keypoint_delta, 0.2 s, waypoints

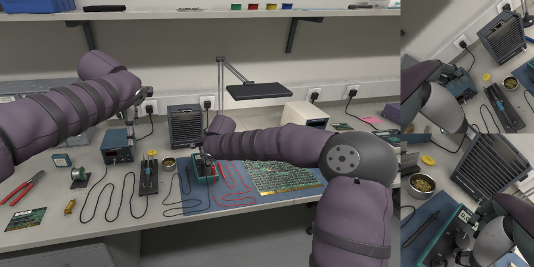R 19 564 643, 0 100 1, -30 -1 95, 16, tips 15 18 139, 15 62 141, 6 35 80, -9 32 71, -22 32 63. L -214 357 551, 0 100 0, 18 0 -98, 114, tips 15 24 137, 21 -109 141, 4 -109 140, -13 -110 136, -28 -111 118. Camera 620, 0 55 84, 100 0 0

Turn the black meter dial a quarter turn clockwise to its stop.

R500501500494500514506500486t501513498i502490496m500500496r500500496l500500497 L500500500500500500500500500
